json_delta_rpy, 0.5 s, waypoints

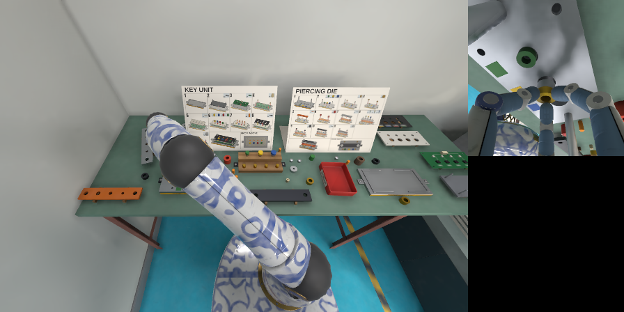R 411 331 57, -17 -26 -95, 57 -81 12, 16, tips 0 -18 144, 15 7 144, -11 7 144. Base. Camera 15 152 687, 61 0 -79, 0 -100 0

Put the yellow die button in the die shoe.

{"arm": {"position": {"x": 0.4, "y": -0.2, "z": -2.9}, "rotation": {"roll": 0.1, "pitch": 0.2, "yaw": 0.0}, "grip": 0.01, "thumb": {"thumb_x": 1.0, "thumb_y": 17.9, "thumb_z": -9.9}, "index": {"index_x": -20.9, "index_y": -17.2, "index_z": -16.0}, "middle": {"middle_x": 11.0, "middle_y": -5.9, "middle_z": -6.9}}}
